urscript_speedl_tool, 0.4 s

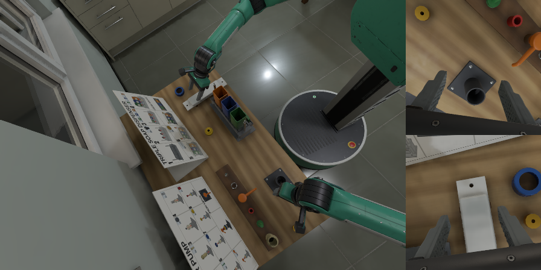R -192 877 513, -39 88 -25, -54 0 84, 66. L 166 819 16, -16 99 -1, -88 -13 45, 72. Camera 958, -16 94 31, 99 17 0

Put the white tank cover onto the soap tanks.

speedl(in_tool([0.000, -0.001, -0.001, 0.00, 0.00, 0.00]), a=5) # right
rq_move(103) # right
speedl(in_tool([0.090, -0.120, 0.053, 0.19, -0.06, -0.70]), a=5) # left
rq_move(88) # left
